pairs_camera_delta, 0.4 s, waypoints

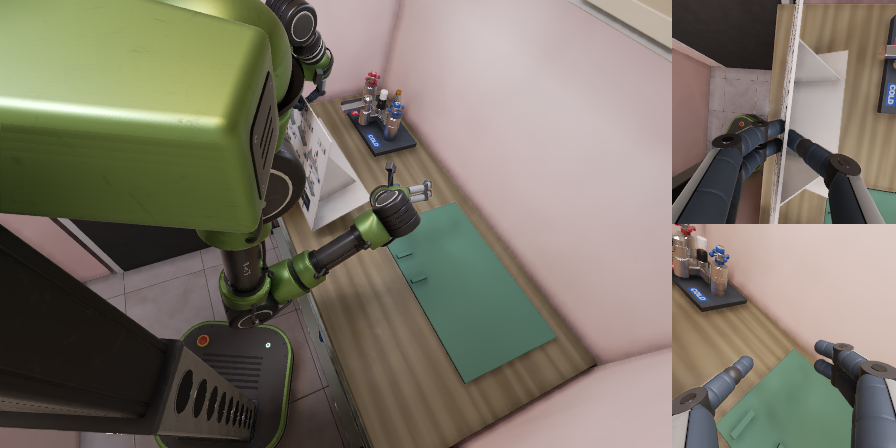R 195 -96 844, 59 -31 74, 80 9 -60, 66, tips 0 -42 145, 12 41 147, -12 40 147. L -86 -307 810, -30 38 88, 90 -20 39, 0, tips 0 7 144, 12 -6 146, -12 -7 146. Base. Camera 1671, 8 -56 -82

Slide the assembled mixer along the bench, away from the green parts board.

R: position x=+0 y=+0 z=+0 grip=+1 thumb thumb_x=+0 thumb_y=+0 thumb_z=+1 index index_x=+0 index_y=+1 index_z=+0 middle middle_x=+0 middle_y=+1 middle_z=+0 | L: position x=+8 y=+13 z=+17 rotation rx=+0.1 ry=+0.1 rz=+0.0 thumb thumb_x=+0 thumb_y=-25 thumb_z=-15 index index_x=+0 index_y=+23 index_z=-14 middle middle_x=+0 middle_y=+23 middle_z=-13 | base forward=+0 left=+0 turn_left=+0.0
